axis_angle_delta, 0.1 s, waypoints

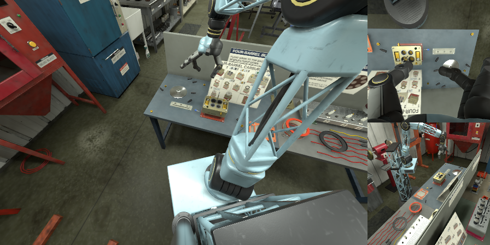R 592 -61 1189, -7 12 -99, 54 84 6, 61, tips 0 -52 176, 30 125 157, 0 33 161, -30 125 157. Base. Camera 9 188 1614, 54 -12 -83, -22 -98 0

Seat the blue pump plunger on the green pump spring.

position: 0.1 -0.2 -2.7; rotation: 0.03 0.15 0.99 10.1; gripper: 4.3; thumb: 0.0 1.1 -1.2; index: 0.0 0.0 0.0; middle: 0.0 -1.0 -0.1; ring: 0.0 0.0 0.1
base: 0.1 0.0 0.0
